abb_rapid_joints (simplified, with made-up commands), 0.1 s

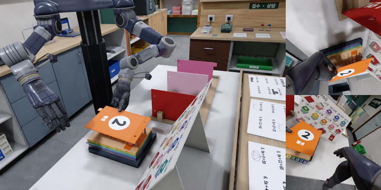R joints 19 76 -49 43 63 -71 -23, 710 -160 188, 0 0 -100, 81 58 0, 96, tips 15 -12 123, 21 106 124, 4 106 125, -13 107 122, -28 104 102. L joints 40 60 -93 91 37 -42 -135, 618 61 112, 92 -39 -8, 14 15 98, 0, tips 15 -42 124, 16 -53 125, 6 -45 62, -10 -43 56, -22 -42 50. Torso joints 573. Base. Camera 1318 5 562, -85 19 -48, 25 97 -6
T_ROB_R: MoveAbsJ [19.0,75.8,-48.7,42.9,63.2,-70.6,-23.3], v10, fine, tool0;
T_ROB_R: g_MoveTo 96.0;
T_ROB_R: Set_thumb [14.9,-12.1,123.1];
T_ROB_R: Set_index [21.1,105.7,124.2];
T_ROB_R: Set_middle [3.9,106.3,125.3];
T_ROB_R: Set_ring [-12.6,106.7,121.6];
T_ROB_R: Set_little [-28.2,104.4,102.2];
T_ROB_L: MoveAbsJ [40.3,60.1,-93.1,91.1,36.9,-42.4,-134.7], v10, fine, tool0;
T_ROB_L: g_MoveTo 0.0;
T_ROB_L: Set_thumb [15.2,-42.1,123.9];
T_ROB_L: Set_index [16.4,-53.0,125.2];
T_ROB_L: Set_middle [6.5,-44.9,62.4];
T_ROB_L: Set_ring [-10.2,-43.1,56.0];
T_ROB_L: Set_little [-22.0,-41.7,50.4];
Set_torso [573.5];
Set_base [0.0,0.0,0.0];

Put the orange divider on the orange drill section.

T_ROB_R: Set_thumb [14.9,-12.0,123.1];
T_ROB_L: MoveAbsJ [40.7,58.5,-93.8,90.1,35.9,-40.4,-134.7], v80, fine, tool0;
T_ROB_L: Set_thumb [20.6,-63.3,114.8];
T_ROB_L: Set_index [20.7,-32.6,115.5];
T_ROB_L: Set_middle [6.5,-44.8,62.2];
T_ROB_L: Set_ring [-10.6,-42.5,55.8];
T_ROB_L: Set_little [-21.6,-41.7,50.3];
Set_base [0.0,0.1,0.0];
